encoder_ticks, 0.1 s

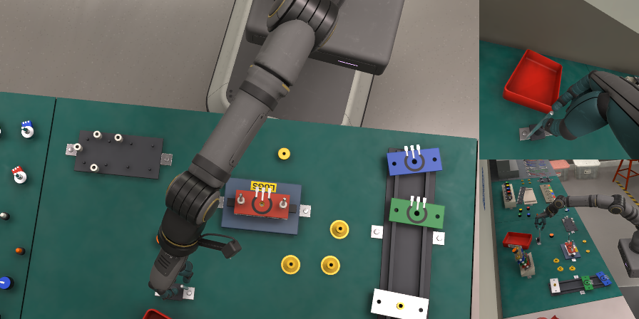R joints -9 45 -31 61 28 41 13, 686 -70 115, 13 22 -97, 87 -50 0, 7, tips 13 26 104, 13 54 105, 5 37 63. Torso joints 430. Base. Camera 703 50 1344, -20 -6 -98, -27 96 -1
1946,2556,1696,2738,2372,2512,2198,7,13,26,104,13,54,105,5,37,63,430,0,0,2048

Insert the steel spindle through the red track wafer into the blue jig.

1943,2571,1710,2771,2380,2463,2189,7,13,25,104,13,54,105,5,37,63,430,0,0,2048
